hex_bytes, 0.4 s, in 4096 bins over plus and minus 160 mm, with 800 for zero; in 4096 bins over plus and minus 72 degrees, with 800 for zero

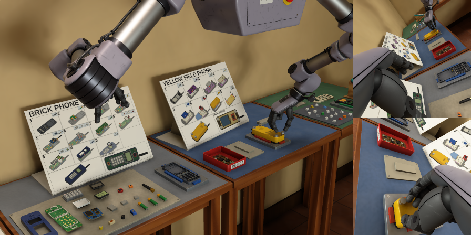R 403 696 1634, 0 100 1, -100 0 -4, 22, tips 15 28 124, 22 66 125, 5 65 126, -11 40 66, -27 38 59. L -222 479 1300, 14 98 11, -64 17 -75, 96, tips 15 12 123, 26 -105 124, 5 -106 125, -16 -106 122, -40 -102 103. Base. Camera 767, -1 36 93, 100 3 0

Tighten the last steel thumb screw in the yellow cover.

79C7698027FC7FB27EC3D800800800800800800800800800800800800800800800800800800800800800000800800800800800800800800800800800800800800800800800800
